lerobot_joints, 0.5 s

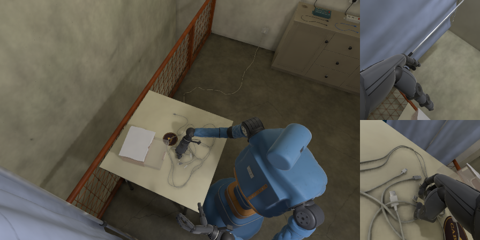R joints -6 21 23 91 52 -66 -53, 380 -438 753, 0 0 -100, 90 44 0, 10, tips 17 28 108, 26 65 109, 6 44 75, -13 40 67. L joints 31 20 -26 113 52 -25 66, 541 24 1217, 14 -99 5, -95 -15 -27, 96, tips 17 13 122, 29 -106 124, 6 -107 125, -18 -107 121. Torso joints 425. Camera 690 181 2377, -21 -48 -85, -93 37 3
{"right_j1.pos": -6.3, "right_j2.pos": 21.5, "right_j3.pos": 23.2, "right_j4.pos": 90.8, "right_j5.pos": 52.1, "right_j6.pos": -66.1, "right_j7.pos": -53.4, "right_grip.pos": 11, "right_thumb_x.pos": 17.2, "right_thumb_y.pos": 27.9, "right_thumb_z.pos": 107.8, "right_index_x.pos": 25.6, "right_index_y.pos": 65.2, "right_index_z.pos": 109.2, "right_middle_x.pos": 5.6, "right_middle_y.pos": 43.8, "right_middle_z.pos": 74.6, "right_ring_x.pos": -13.1, "right_ring_y.pos": 40.2, "right_ring_z.pos": 66.6, "left_j1.pos": 30.9, "left_j2.pos": 19.7, "left_j3.pos": -25.7, "left_j4.pos": 112.6, "left_j5.pos": 51.7, "left_j6.pos": -25.4, "left_j7.pos": 65.9, "left_grip.pos": 100, "left_thumb_x.pos": 16.8, "left_thumb_y.pos": 12.6, "left_thumb_z.pos": 122.0, "left_index_x.pos": 29.1, "left_index_y.pos": -105.9, "left_index_z.pos": 123.5, "left_middle_x.pos": 5.6, "left_middle_y.pos": -106.9, "left_middle_z.pos": 124.6, "left_ring_x.pos": -18.0, "left_ring_y.pos": -107.0, "left_ring_z.pos": 121.0, "t1.pos": 425.5}

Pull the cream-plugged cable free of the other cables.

{"right_j1.pos": -6.3, "right_j2.pos": 21.4, "right_j3.pos": 23.2, "right_j4.pos": 90.7, "right_j5.pos": 52.2, "right_j6.pos": -66.1, "right_j7.pos": -53.4, "right_grip.pos": 1, "right_thumb_x.pos": 17.2, "right_thumb_y.pos": 31.9, "right_thumb_z.pos": 107.8, "right_index_x.pos": 24.2, "right_index_y.pos": 55.8, "right_index_z.pos": 109.3, "right_middle_x.pos": 5.6, "right_middle_y.pos": 43.8, "right_middle_z.pos": 74.5, "right_ring_x.pos": -13.0, "right_ring_y.pos": 40.0, "right_ring_z.pos": 66.3, "left_j1.pos": 30.9, "left_j2.pos": 19.7, "left_j3.pos": -25.7, "left_j4.pos": 112.6, "left_j5.pos": 51.6, "left_j6.pos": -25.4, "left_j7.pos": 65.9, "left_grip.pos": 100, "left_thumb_x.pos": 16.8, "left_thumb_y.pos": 12.6, "left_thumb_z.pos": 122.0, "left_index_x.pos": 29.1, "left_index_y.pos": -105.9, "left_index_z.pos": 123.5, "left_middle_x.pos": 5.6, "left_middle_y.pos": -106.9, "left_middle_z.pos": 124.6, "left_ring_x.pos": -18.0, "left_ring_y.pos": -107.0, "left_ring_z.pos": 121.0, "t1.pos": 425.4}
